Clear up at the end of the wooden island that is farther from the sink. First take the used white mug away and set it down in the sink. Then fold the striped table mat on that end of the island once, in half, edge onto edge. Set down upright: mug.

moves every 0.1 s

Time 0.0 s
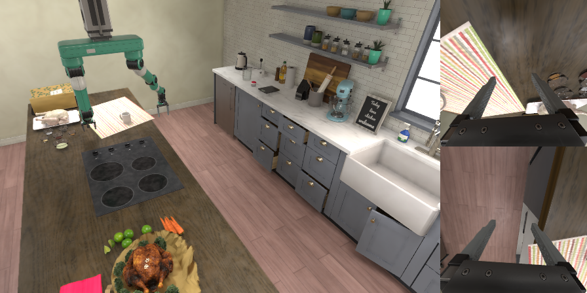C533 R359808854500600500413500451080e351704812 L212807780476588542413500451080e254729705

hold
L500499503501499499500
L502494512506497498500
L504485528514492494500
L507472547525487489500
L509455564535481482500
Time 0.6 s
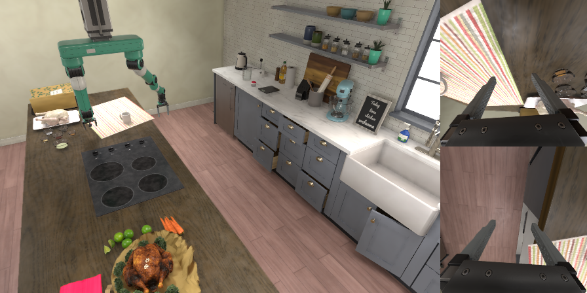C533 R359808854500600500413500451080e351704812 L213803788478582553418513444080e254729706

L509437575544476475500
L506418578551471466500
L499401574557469458500
L490390561560467450500
L479388544562468444500
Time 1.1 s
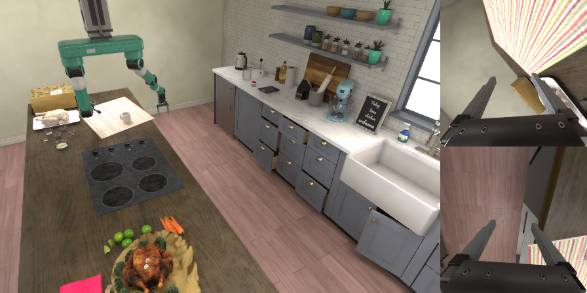C533 R359808854500600500413500451080e351704812 L215772818477541588461579453080e252729710

L469395524562469439500
L461409506560471438500
L457429491557474439500
L457451482551476442500
L462471478545479448500
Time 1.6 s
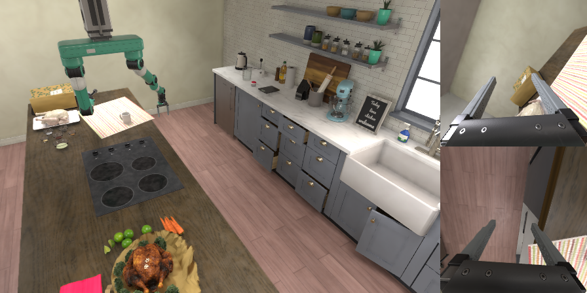C533 R359808854500600500413500451080e351704812 L197730823443489581554570547080e251728716

L469488478537482456500
L477499481529485466500
L485503486520489476500
L492503492511494486500
hold
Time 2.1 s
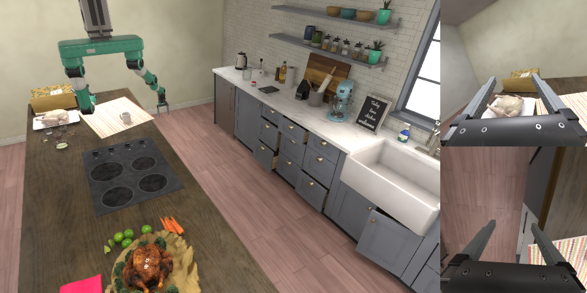C533 R359808854500600500413500451080e351704812 L188727816422491562561512578080e251728719

L499500499
hold
L500500500500500500500
hold
R499500501
R495501504502502501500
R484502511505505503500
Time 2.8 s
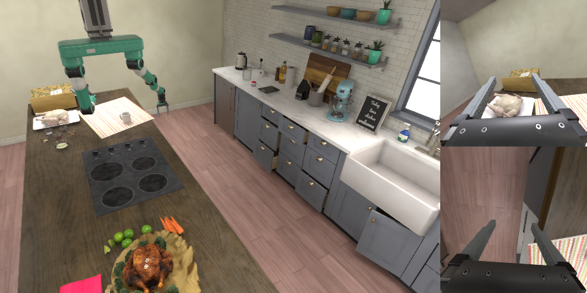C533 R359808855500600501413500451080e351704811 L187728816422492562561510579080e251728719

R470502522510509506500
R455501533514513510500
R441498541518518515500
R428493546521523520500
R416485549522529526500
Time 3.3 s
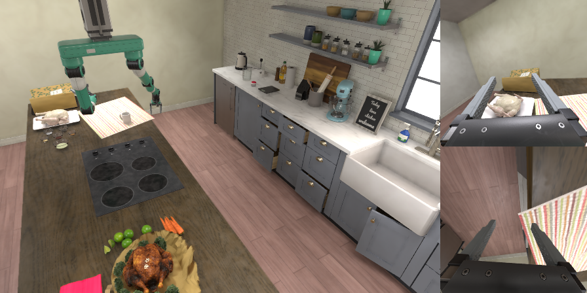C533 R334807870483595527404490475080e344707809 L187728816422492562561510579080e251728719

R409476548522533532500
R406466544521537539500
R408457536518539545500
R414451525514541551500
R426448513509543556500
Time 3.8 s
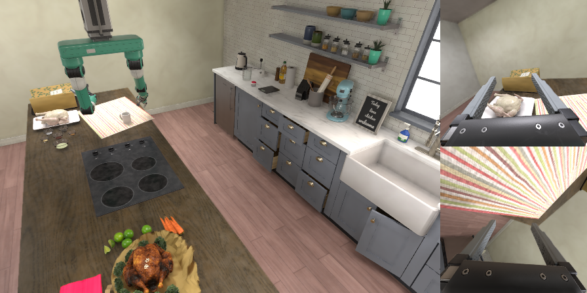C533 R294791887460563567427434519080e331715799 L187727816422492562561510579080e251728719

R442450501503544561500
R459455490497545564500
R475465481491544566500
R487477472487542565500
R496490464484540562500
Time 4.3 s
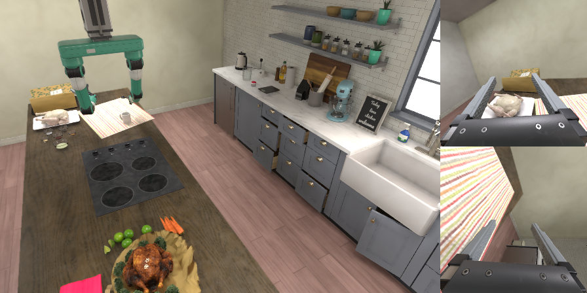C533 R279776880469536588533417545080e326723782 L187727816422492562561510579080e251728719

R501503459482537557500
R505513455480534551500
R506520454479531544500
R506524454479528538500
R504525456481524531500
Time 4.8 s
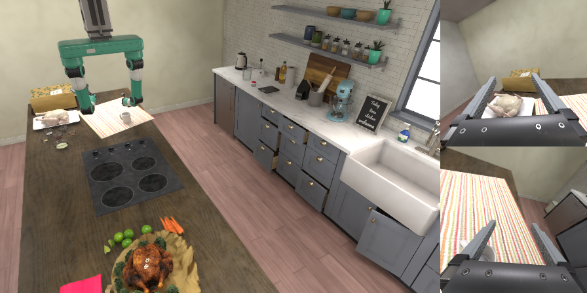C533 R281783860485548586594479528080e329727768 L187727816422492562561510579080e251728719

R504523461484519524500
R503518469487514517500
R502512479491510511500
R500507489495505506500
R500503496
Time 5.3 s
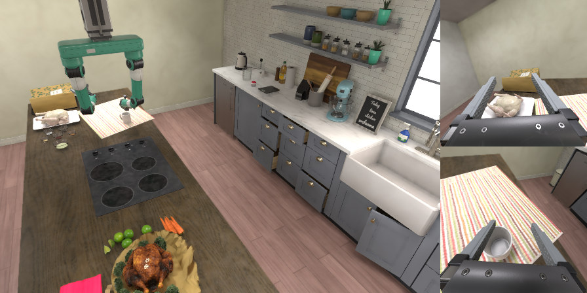C533 R282789849488558580599503512080e332728763 L187727816422492562561510579080e251728719

R500501499
hold
hold
R500500499496501499475
R500501498493502499500
R499502497488503498500
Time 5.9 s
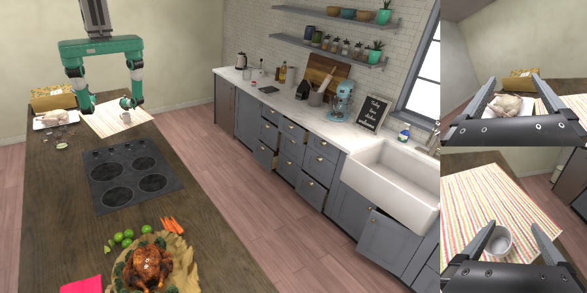C533 R282789849490562578599503511077e331728764 L187728816422492562561510578080e251728719

R499503495484503497500
R498504494481503496500
R498507493481503497500
R498517494486502498500
R499527496492502499500
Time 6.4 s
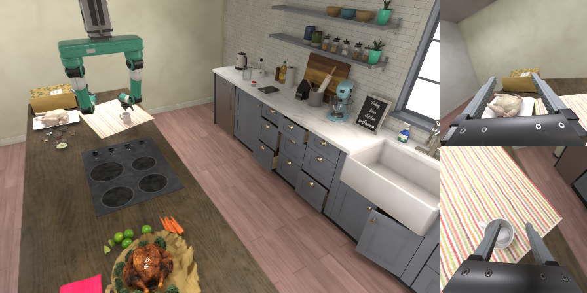C533 R282792846496579561600501506055e327726769 L187727816422492562561510579080e251728719

R500531498
R500527499
R499523499
R500519499
R499512500
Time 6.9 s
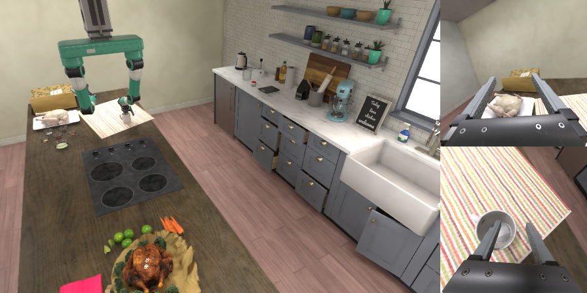C533 R282804846497581559600500505055e322725773 L187728816422492562561510579080e251728719

R500506500
hold
R500500500499500500460
R500500500500500500460
R500500500500500500460
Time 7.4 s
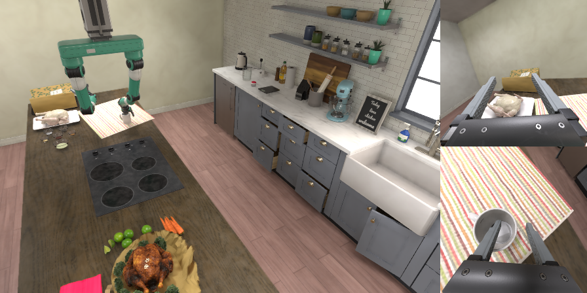C533 R282805846497581558600500505054e321724774 L187727816422492562561510578080e251728719

hold
R500500500500500500461
hold
hold
hold
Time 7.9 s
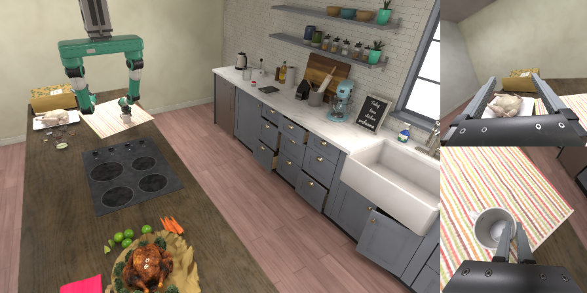C533 R281805846497581558600501505010e321724774 L187727816422492562561510579080e251728719

hold
hold
R501492500
R501483500
R499470501
R500462501
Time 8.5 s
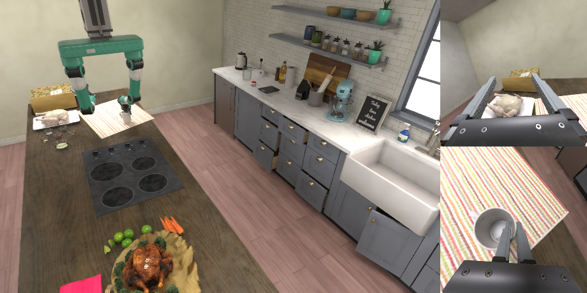C533 R282801846498581558600500505010e324725772 L187728816422492562561510578080e251728719

R508460504500502500500
R519465507500505500500
R534476513501510500500
R546487517501514500500
R554494520501516500500
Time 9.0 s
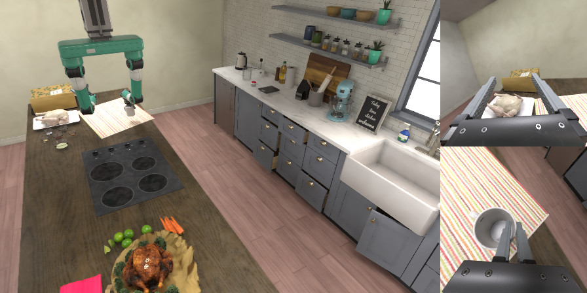C533 R294787850505581558600499492010e329727769 L187728816422492562561510578080e251728719

R556496520500516500500
R557497520500516500500
R557497520501517500500
R557497520501517500500
R555496520501516500500
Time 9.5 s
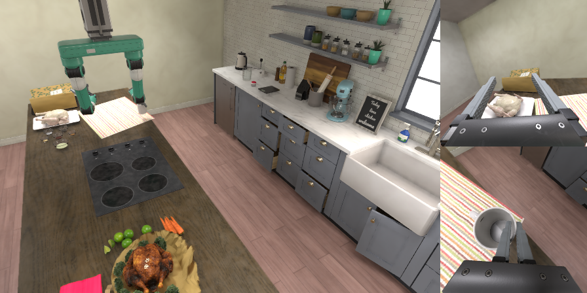C533 R320786860519581555595500468010e333727771 L187728815422492562561510578080e251728718

R551496518500515500500
R545497515500513500500
R534497512501510500500
R524498509501507500500
R513498505
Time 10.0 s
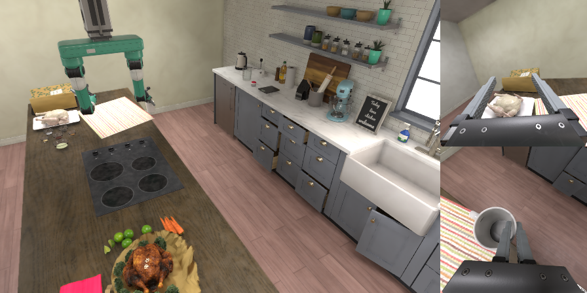C533 R336785866528581551588499453010e334726776 L187728815422492562561510578080e251728718

hold
hold
hold
hold
B498496498
B495490496
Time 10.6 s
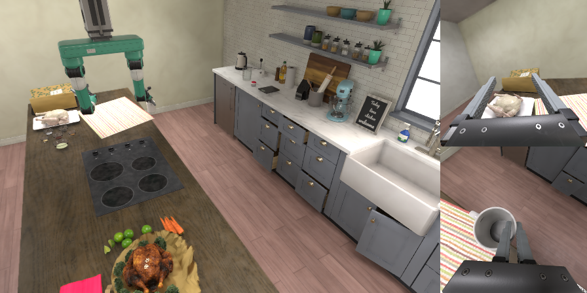C533 R338785866529581551588499452010e335726777 L189727816422492562561510578080e251728719

B491482493
B488475490
B484468487
B481462484
B478457481
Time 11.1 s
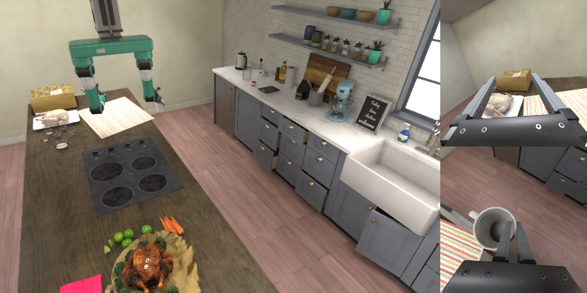C533 R359785865531581550586499448010e353726776 L208727821425492565564510576080e267728721

B476452479
B473447478
B471443477
B470441475
B469439474
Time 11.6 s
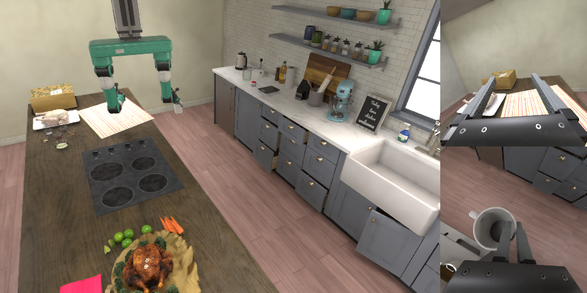C533 R408785859535581547580499440010e389726772 L253727830431492572571510569080e299728725

B468437473
B467437473
B467438473
B468439474
B470440475
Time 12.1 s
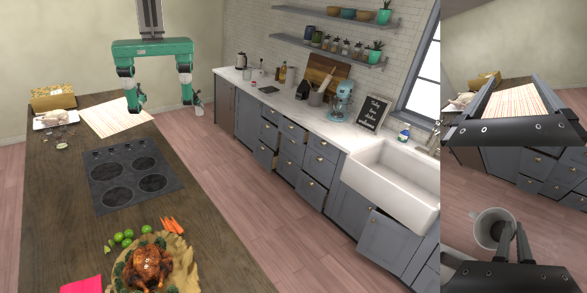C533 R459785848540581543574499433010e431726763 L301728834439492579578510562080e336728725

B472443476
B473447478
B475452480
B478457482
B481462484
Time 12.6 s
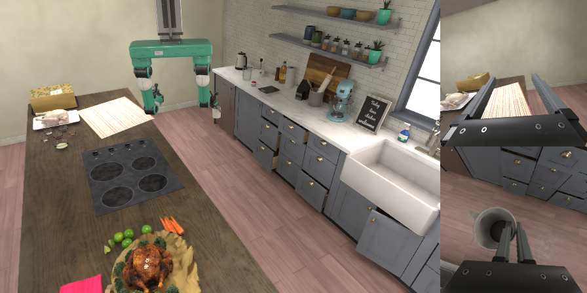C533 R497785836543581540568499427010e465726752 L339728834445492583583510556080e367728723

B484468486
B487475489
B491482492
B495489495
B498495498
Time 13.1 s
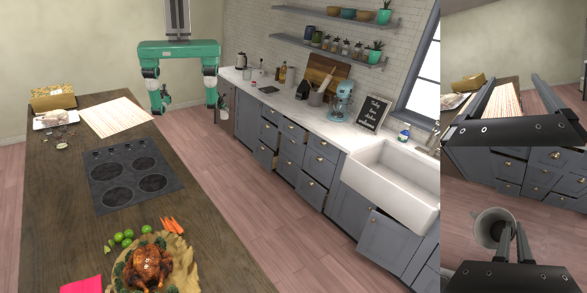C533 R512785830544581538566499425010e479726747 L355728834448492585584510553080e381728721

B499495498
B499488496
B498479492
B497471489
B496463486
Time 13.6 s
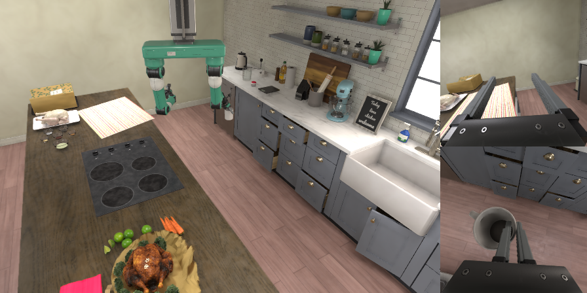C533 R525785828545581537564499423010e488726746 L367727836450492586586510550080e389728722

B495456483
B494450480
B493445478
B492440476
B492436475
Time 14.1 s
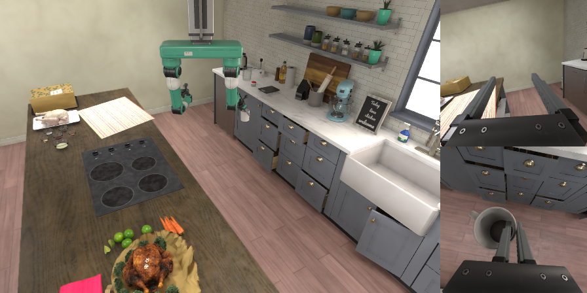C533 R563785821548581533558499418010e518726742 L407727842457492590590510543080e417728726

B491433474
B491431473
B491430472
B491430472
B491431473
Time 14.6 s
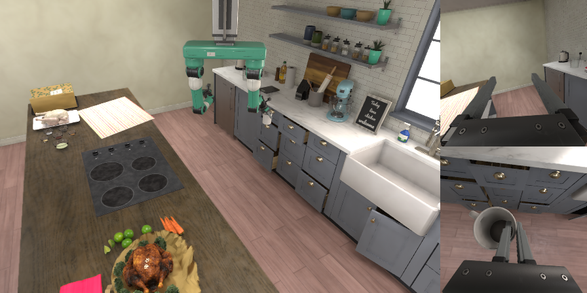C533 R611785807551581528549499413010e558726733 L458727844467492594593510534080e456728728

B491433473
B491436474
B492439476
B493444478
B494449480
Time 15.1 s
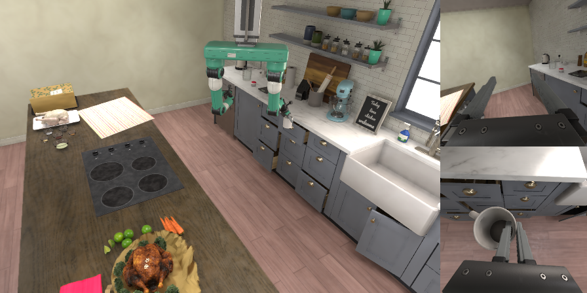C533 R653785790554581523541499409010e593726722 L503728841475492597596510525080e492728726

B495455482
B496462485
B496469488
B497477491
B498485494
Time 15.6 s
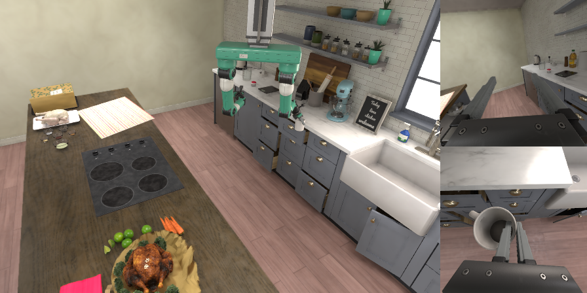C533 R673785780555581521536499407010e613726713 L527728838480492598597510521080e511728723

B500493497
B501496498
B502492497
B504483494
B506474490
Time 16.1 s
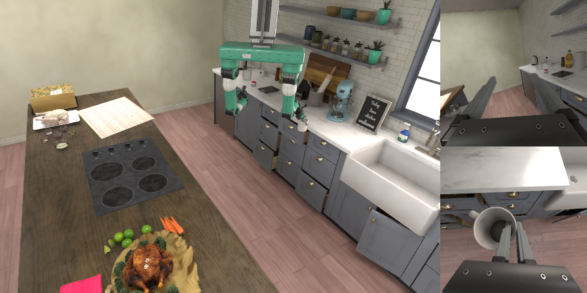C533 R680785778555581520535499406010e618726712 L534728838482492598598510519080e517728723

B508467487
B510461484
B512454482
B513448480
B513443478
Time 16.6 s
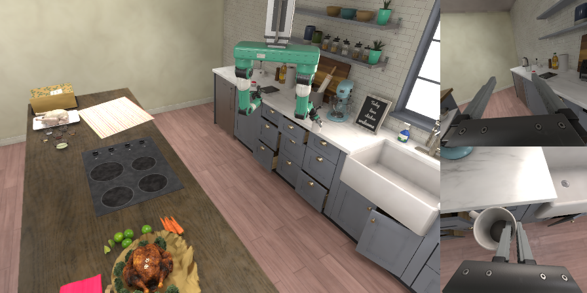C533 R706785772556581517529499404010e642726710 L564727840488492599599510513080e541728727

B514440476
B515436474
B515433473
B516431473
B516431473
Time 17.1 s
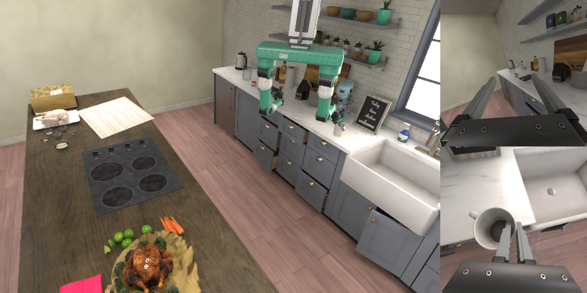C533 R748785757557581511520499402010e678726702 L613728839497492600599510504080e580728729

B516431473
B516432473
B516434473
B515436474
B514440476
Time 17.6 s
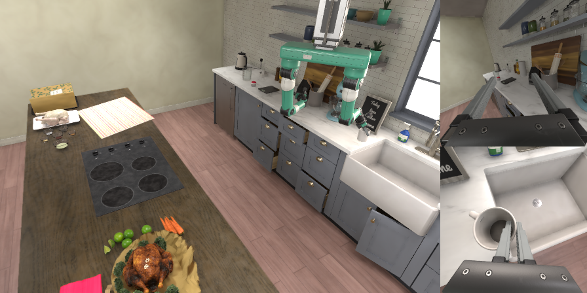C533 R794785736558581505509499400010e715726690 L669728833508492599599510493080e620728727

B513444478
B512450480
B511455482
B509462485
B508469488
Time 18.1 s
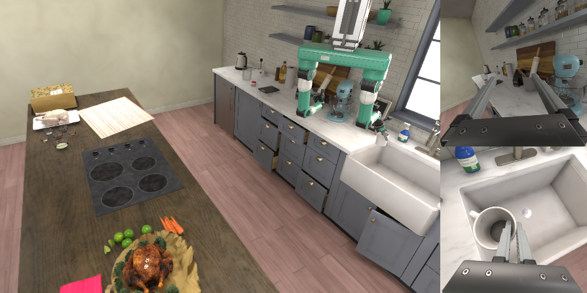C533 R821785721559581501502499400010e741726679 L703728826515492599598510486080e649728723

B506476491
B504483493
B502491496
hold
hold
